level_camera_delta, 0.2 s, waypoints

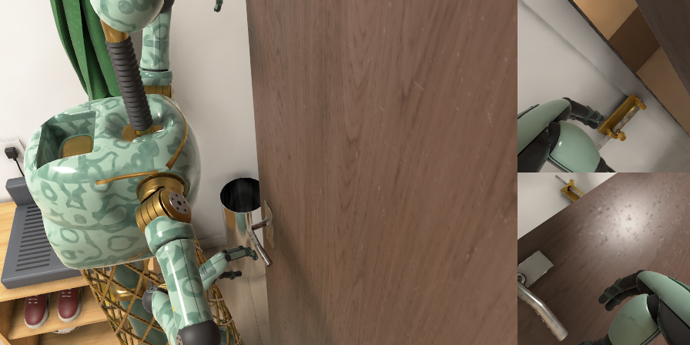R -76 883 597, 73 58 36, 54 -81 22, 50, tips 12 8 104, 18 71 106, 4 71 105. L -59 453 940, 0 100 0, -98 0 -19, 81, tips 13 10 103, 18 -89 104, 3 -89 105. Camera 1947, -4 71 70, 100 5 0

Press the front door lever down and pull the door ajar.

R496495496501499499501t500500500i500499500m500501500 L500500500500500500500
